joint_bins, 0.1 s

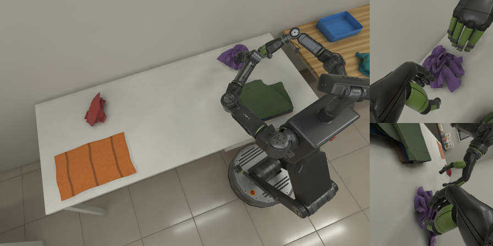R joints 62 50 -52 70 115 -69 -100, 589 -261 887, 46 22 -86, -16 97 17, 28, tips 15 25 124, 21 68 125, 4 69 126, -13 69 122, -28 71 109. L joints 79 5 -73 74 49 -72 42, 584 -91 913, 4 -1 -100, -90 44 -4, 41, tips 15 -19 124, 21 -75 125, 4 -75 125, -13 -76 122, -28 -78 110. Torso joints 346. Base. Camera -31 733 2066, 37 -22 -90, -54 -84 -2

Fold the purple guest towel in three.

129 123 128 123 126 123 115 75 128 128 128 128 128 128 128 128 128 128 128 128 128 128 128 127 127 128 127 127 129 128 109 128 128 128 128 128 128 128 128 128 128 128 128 128 128 128 128 128 128 128
